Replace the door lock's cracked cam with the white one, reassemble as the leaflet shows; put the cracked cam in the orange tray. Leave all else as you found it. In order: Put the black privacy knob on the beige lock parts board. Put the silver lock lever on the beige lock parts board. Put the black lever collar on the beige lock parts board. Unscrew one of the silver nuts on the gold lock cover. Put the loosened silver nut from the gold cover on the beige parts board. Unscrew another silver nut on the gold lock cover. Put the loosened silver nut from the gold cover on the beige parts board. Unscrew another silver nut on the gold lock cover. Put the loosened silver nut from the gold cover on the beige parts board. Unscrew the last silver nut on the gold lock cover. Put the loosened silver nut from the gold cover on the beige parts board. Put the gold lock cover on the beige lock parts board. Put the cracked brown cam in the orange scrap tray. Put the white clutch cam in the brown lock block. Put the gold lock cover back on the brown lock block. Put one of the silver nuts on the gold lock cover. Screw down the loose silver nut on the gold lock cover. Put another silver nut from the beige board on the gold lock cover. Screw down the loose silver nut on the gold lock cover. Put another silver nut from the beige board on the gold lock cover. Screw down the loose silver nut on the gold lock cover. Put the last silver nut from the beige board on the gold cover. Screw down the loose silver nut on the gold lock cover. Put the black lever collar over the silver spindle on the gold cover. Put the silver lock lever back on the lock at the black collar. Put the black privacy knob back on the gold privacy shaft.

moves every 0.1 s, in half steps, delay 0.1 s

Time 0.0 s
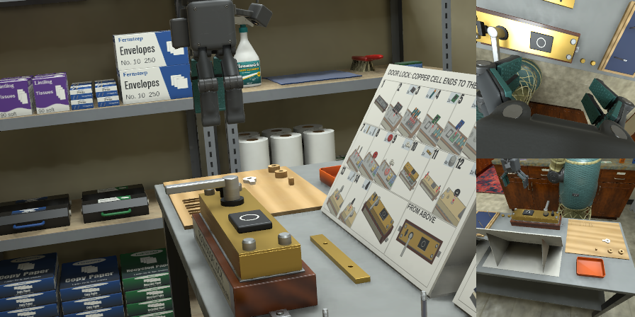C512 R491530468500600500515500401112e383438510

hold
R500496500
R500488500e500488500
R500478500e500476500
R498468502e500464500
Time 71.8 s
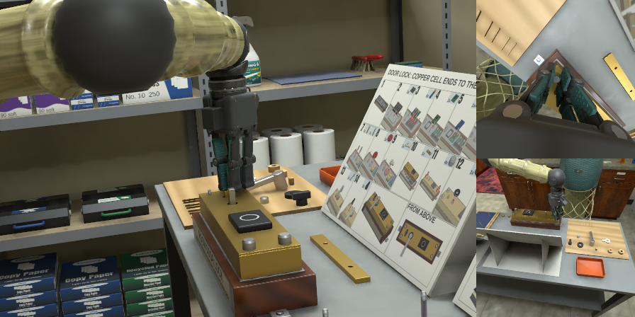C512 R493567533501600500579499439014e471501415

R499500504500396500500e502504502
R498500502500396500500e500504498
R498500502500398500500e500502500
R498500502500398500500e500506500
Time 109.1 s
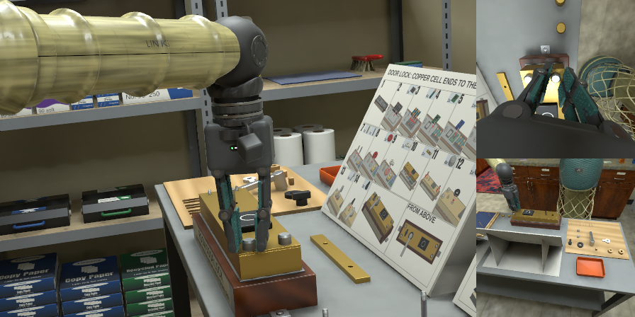C512 R498567459501600499401501512023e422500366

hold
hold
hold
hold
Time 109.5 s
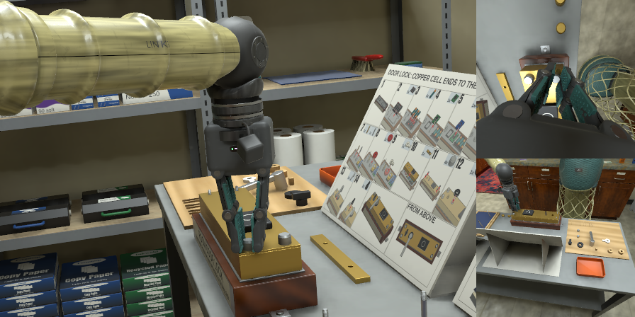C512 R498567459501600499401501512013e422500366

hold
R500498502500458500500e502508502
R500498502500414500500
R500498502500398500500
R500498502500398500500e500500500
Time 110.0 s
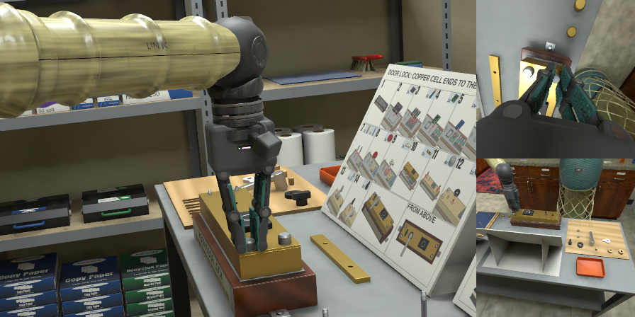C512 R498567459501600499407500463013e422501366

R500498502500398500500
R500498502500396500500
R500498502500396500500e500500500
R500498502500398500500
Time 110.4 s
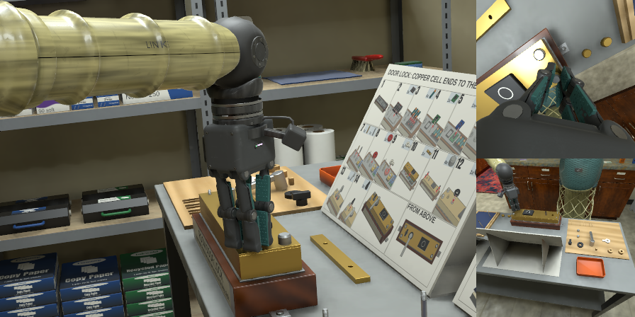C512 R498567459501600499468500405013e422501365

R500498502500398500500e502504502
R500498502498398500500
R500498502500398500500
R500498502500398500500e500506500
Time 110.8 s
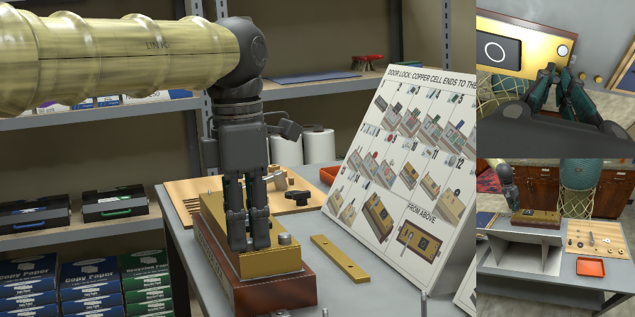C512 R498567459501600499542499409013e422500365

R500498502500398500500
R500498502500398500500
R500498502500398500500
R500498502500398500500e500504500
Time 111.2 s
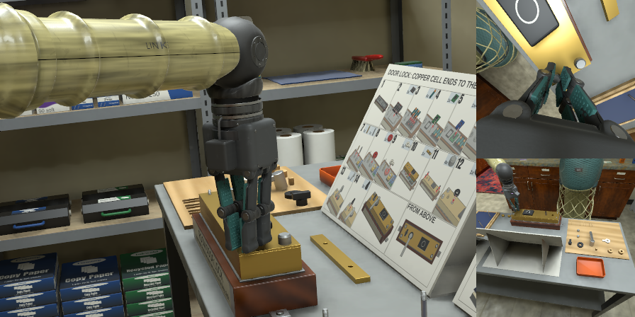C512 R498567459501600499589499455013e422501365

R500498502498398500500
R500498502498398500500
R500498502500398500500
R500498502500398500500e500506500
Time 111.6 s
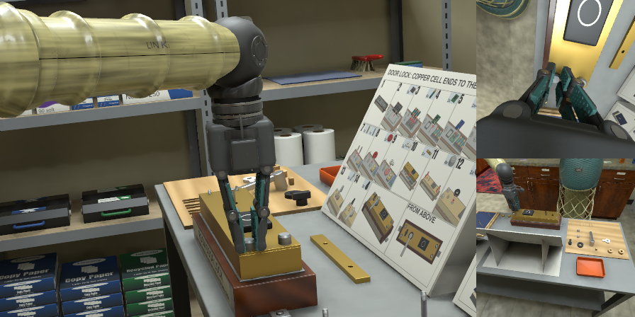C512 R498567459501600499595499530013e422500366

R500498502500398500500
R500498502500398500500
R500498502500398500500
R500498502500398500500e500506500
